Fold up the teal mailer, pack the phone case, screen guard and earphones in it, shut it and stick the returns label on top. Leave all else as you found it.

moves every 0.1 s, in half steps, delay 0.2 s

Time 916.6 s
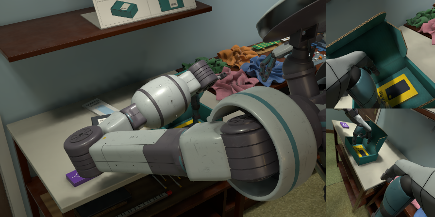C532 R611685604502599486405506531119t521486652i530625655m505630654e707693548 L516706575502600503557501418061t521497654i521387655m508446592e442672477

L494490416485522522500i500497500e475468477
L478492412486512518500t500502500e473474463
L455494411489496512500e468482446
L434496418495484505500e464488426
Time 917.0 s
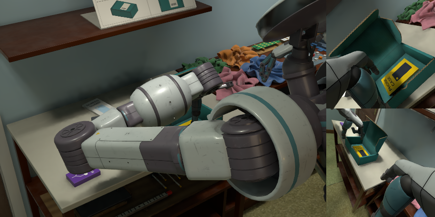C532 R611685604502599486405506531119t521486652i530625655m505630654e707693548 L513703557487599495546502411065t521500654i521383655m508446592e437666471

L418498431496480503500e464488414
L403498455e462480400
L394498476e465472394
L390498495500502500500e472468401
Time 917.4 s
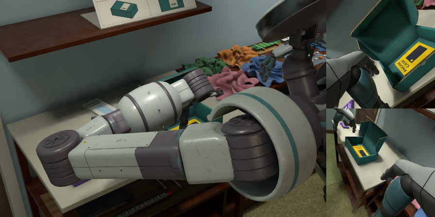C532 R611685604502599486405506531119t521486652i530625655m505630654e707693548 L497702542485599492554501416066t521501654i521383655m508446592e429663453

L393498513500504500500
L409496543
L425494573
L438496591e503492538
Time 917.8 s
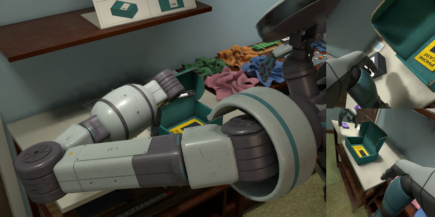C532 R611685604502599486405506531119t521486652i530625655m505630654e707693548 L474702545485598491553501415066t521501654i521383655m508446592e424657437

L445496596e507492552
L447494596502498502500e510494557
L449494596e512498559
L449496598e514498561
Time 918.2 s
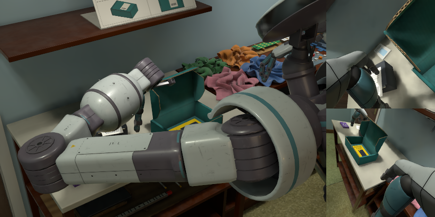C532 R611685604502599486405506531119t521486652i530625655m505630654e707692548 L462701565485598491554500416066t521501654i521383655m508446592e426656447

L451496600502502500500e517496562
L451500600502504500500e519496564
L453504599502506502500e523500565
L457518597502512502500e524504559
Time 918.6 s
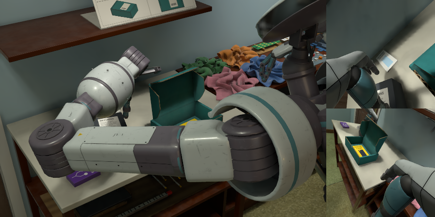C532 R611685604502599486405506531119t521486652i530625655m505630654e707692548 L452700583486598490553499415066t521501654i521383655m508446592e428655457

L460530592502518502500e523506549
L468538573504528501500
L475536556504536501500
L481528537504538501500
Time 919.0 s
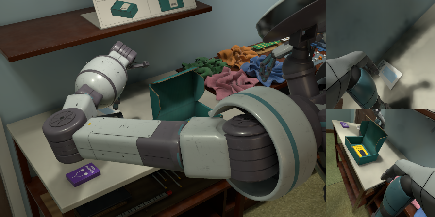C532 R611686605502599486405506531119t521486652i530625655m505630654e707693548 L442705605484598492541499409066t521501654i521383655m508446592e434656472

L485522526502540500500
L489518520502540500500
L489518522502540500500
L489520522502538500500
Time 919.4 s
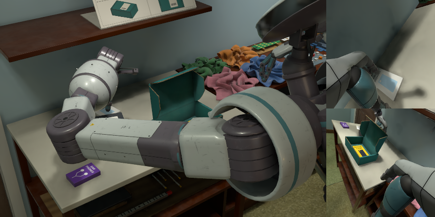C532 R611685604502599486405506531119t521486652i530625655m505630654e707693548 L438710611483598497516500401066t521501654i521383655m508446592e435657473

L487518520502538500500e506502511
L487516520502538500500
L486512518500538500500
L488512518500538500500
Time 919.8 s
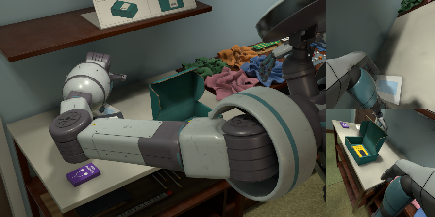C532 R611685604502599486405506531119t521486652i530625655m505630654e707693548 L435714617483598504484501401066t521501654i521383655m508446592e437658476

L486508518500538500500
L486510516500538500500
L486510516500540500500
L486510516500538500500
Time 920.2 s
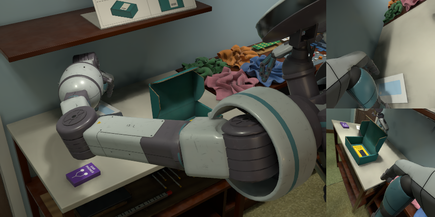C532 R611685604502599486405506531119t521486652i530625655m505630654e707693548 L432715620484598508460501408066t521501654i521383655m508446592e440660481

L486510518500536500500
L488518516500532500500
L491524511498526502500
L497516505498514502500
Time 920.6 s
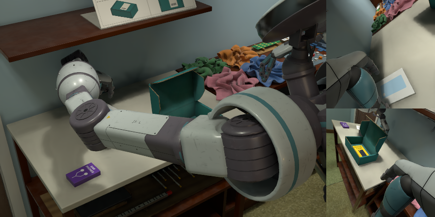C532 R611685604502599486405506531119t521486652i530625655m505630654e707692548 L429718624488599513434502425066t521501654i521383655m508446592e450660495

L498504502
hold
hold
L501512504
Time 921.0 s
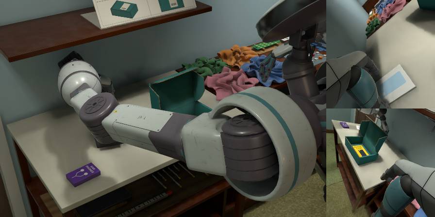C532 R611685604502599486405506531119t521486652i530625655m505630654e707693548 L429721625488599513429501429066t521501654i521383655m508446592e453660499

L499526506
L501532506
L498526502
L500514500
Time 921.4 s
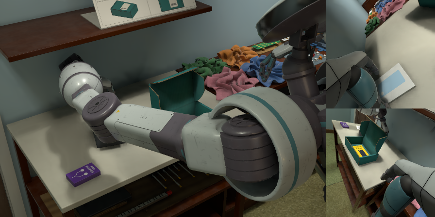C532 R611685604502599486405506531119t521486652i530625655m505630654e707693548 L429725626488599512430501429066t521501654i521383655m508446592e455661501

hold
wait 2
Lt501498500i500502500
L498504498
Lt501494501i501506501m500500498
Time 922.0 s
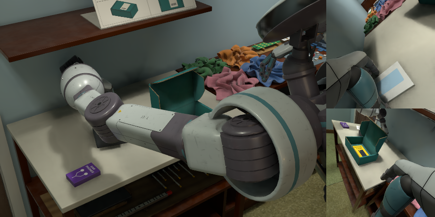C532 R611685604502599486405506531119t521486652i530625655m505630654e707693548 L429726626488598512430500429066t521501653i521383655m508446592e456661501

Lt501490501i501510501m500501496
hold
Lm500500496
Lt501493500i500506500m500500496
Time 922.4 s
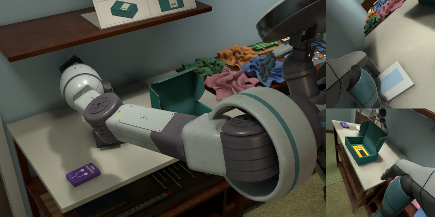C532 R611685604502599486405506531119t521486652i530625655m505630654e707693548 L429726626488598513430500429057t521496654i522390655m508446589e456661501

Lt501493500m500500496
Li500505500m500500496
Lt501493500i501506500m500500496
Lt501492500i501507500m500500496
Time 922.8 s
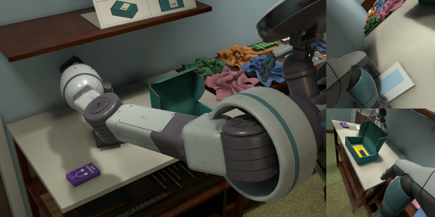C532 R611685604502599486405506531119t521486652i530625655m505630654e707693548 L429726626488598513430500429052t521493654i521393655m509446585e456661501

Lm500500497
Lt501492500i501507500m500499497
L500506500
L500504500
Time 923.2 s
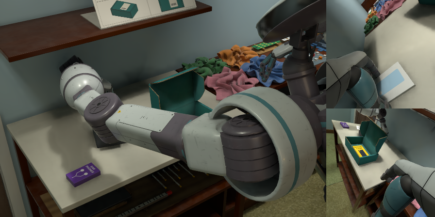C532 R611685604502599486405506531119t521486652i530625655m505630654e707693548 L429726626488598513430500429051t521492654i522394655m509446580e456661501

Lt501491500i501508500m500499499
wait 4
L500484502
L500468502e489482493
L502460500502496500500e478482485
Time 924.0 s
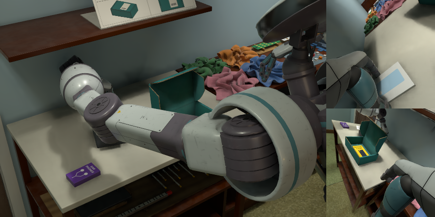C532 R611685604502599486405506531119t521486652i530625655m505630654e707693548 L429725626488599512430500429051t521491654i522394655m509444578e455661501

L503466495500490500500
L507474491500478500500
L512486486500468498500
L514492482502464498500
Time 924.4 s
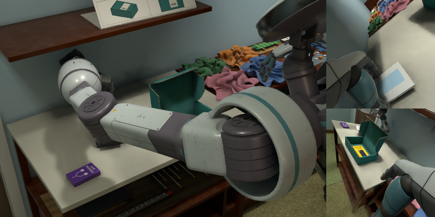C532 R611685604502599486405506531119t521486652i530625655m505630654e707693548 L430717625487598511436500423051t521491654i522394655m509444578e450659495

L514490482502464500500
L514490484502464500500
L514492484502462500500
L514492484500462498500e475482465
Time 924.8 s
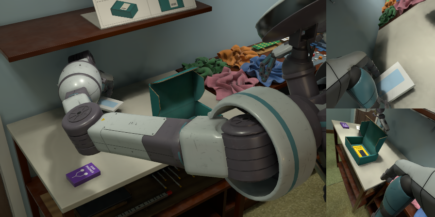C532 R611685604502599486405506531119t521486652i530625655m505630654e707693548 L432716621484598508459501409051t521491654i522394655m509444578e441660483

L514490482500464498500e480484472
L514486482500464500500e485488476
L513486480500462500500e485486480
L514484482500462500500e490490485
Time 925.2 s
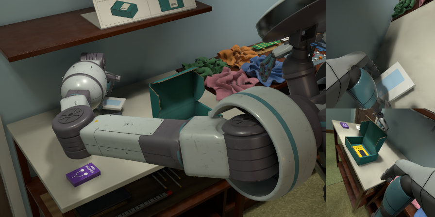C532 R611685604502599486405506531119t521486652i530625655m505630654e707693548 L435714618483598504483501402051t521491654i522394655m509444578e438657478

L514484482500462500500e492492489
L516482482500464500500
L515482480500464500500
L515480480500462500500
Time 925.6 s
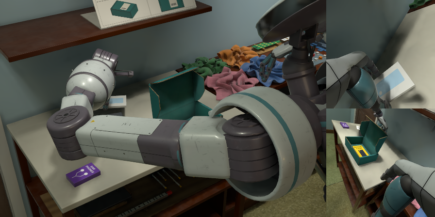C532 R611685604502599486405506531119t521486652i530625655m505630654e707693548 L438710613483598499514501401051t521491654i522394655m509444578e435655474

L515480476498462500500
L523470459498464500500
L530460439500468500500e484482474
L537464420500476500500e478482459
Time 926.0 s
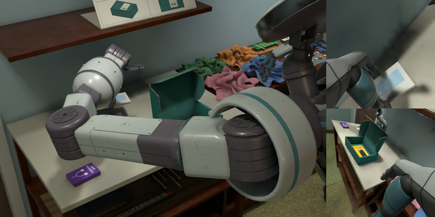C532 R611685604502599486405506531119t521486652i530625655m505630654e707693548 L441706608484598495538501407051t521491654i522394655m509444578e435655474

L542476409498486500500e477490449
L545492403496492499500e478500442
L549500402e480502440
L551504404498498498500e482500440
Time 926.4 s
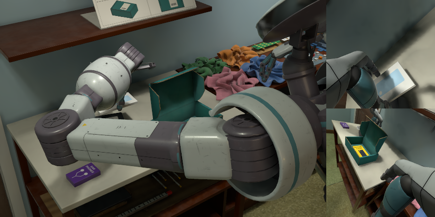C532 R611685604502599486405506531119t521486652i530625655m505630654e707693548 L450700588484599493553502415051t521491654i522394655m509444578e429652461

L549504404
L551506404
L553508404
L552508406496502499500e491500449
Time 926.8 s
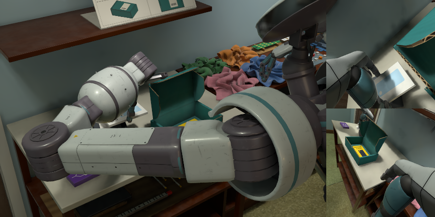C532 R611685604502599486405506531119t521486652i530625655m505630654e707693548 L461700567484599493554503416051t521491654i522394655m509444578e425653448

L552506408e491496453
L555506414e495500460
L558508423e499504476
L572506452e504508514
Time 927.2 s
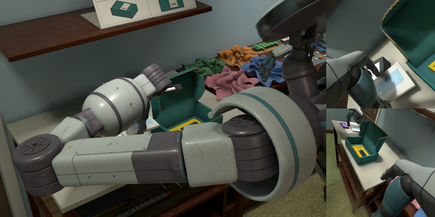C532 R611685604502599486405506531119t521486652i530625655m505630654e707693548 L472701548485599493553502415051t521491654i522394655m509444578e424654437

L588506480496498499500
L599504502496494499500
L605506516496494501500e532530615
L600504535498494500500e540518626
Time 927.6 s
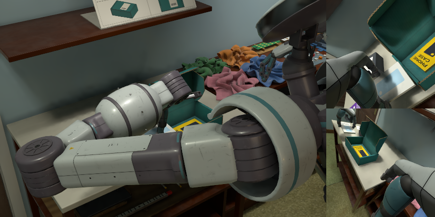C532 R611685604502599486405506531119t521486652i530625655m505630654e707692548 L490702541485599492555502417051t521491654i522394655m509444578e426658446

L591504556e543482633
L579504574498496498500e543442633
L566502584498494500500e546422625
L556502585e549426608
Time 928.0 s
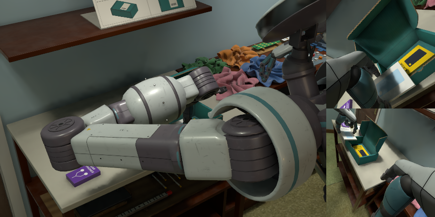C532 R611685604502599486405507531119t521486652i530625655m505630654e707692548 L509703552485599491558501419051t521491654i522394655m509444578e435654474

L548502584500496498500e547442588
L524504586e539470563
L503506582e528494539
L495506551e515502518
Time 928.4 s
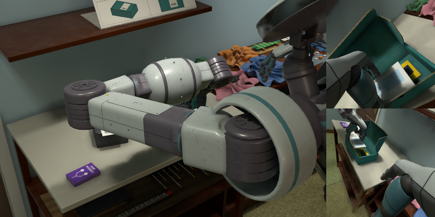C532 R611685604502599486405507531119t521486652i530625655m505630654e707692548 L519704568486598489561500421051t521491654i522394655m509444578e443643491

hold
hold
hold
L494530503502500500500
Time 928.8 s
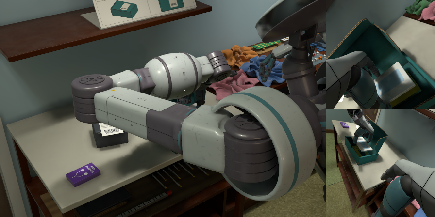C532 R611685604502599486405506531119t521486652i530625655m505630654e707693548 L518705577486598489561500421051t521491654i522394655m509444578e447642496

L491562509
L493576507e504538497
L496566503e506530499
L500546498
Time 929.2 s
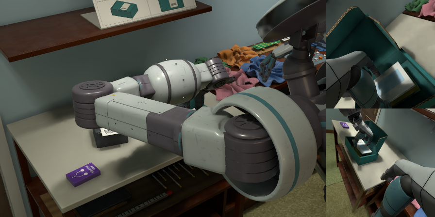C532 R611685604502599486405506531119t521486652i530625655m505630654e707693548 L517715579486599490561501421051t521491654i522394655m509444578e447648496

L500526498
hold
hold
Lt501492500i500507500
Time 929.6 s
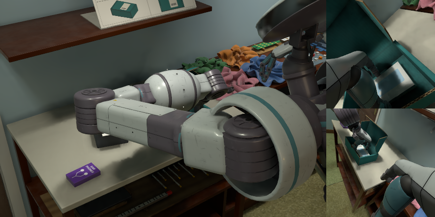C532 R611685604502599486405506531119t521486652i530625655m505630654e707693548 L517722578486599490561501421051t521491654i522394655m509444578e448652495

Lt501495500i500505500
Lt500498500i500502500
L500498500t500501500i500499500
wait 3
Lt500502500i500498500
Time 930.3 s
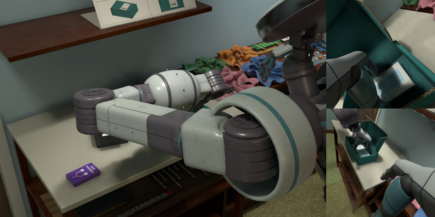C532 R611685604502599486405506531119t521486652i530625655m505630654e707693548 L517721578486599490561501421054t521493654i522393655m509444578e448651495

Lt500504500i500496500
Lt500504500
Lt500502500i500497500m500501504
Lt500501500i500498500m500500507
Lm500500507
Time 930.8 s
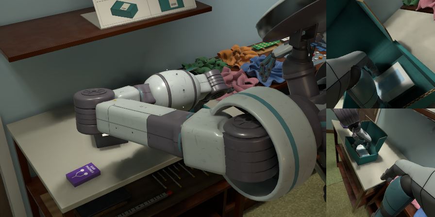C532 R611685604502599486405506531119t521486652i530625655m505630654e707693548 L517721578486599490561501421059t521496654i522389655m509444578e448651495

Lm500500508
Lm500500507
Lm500501506
L500492500
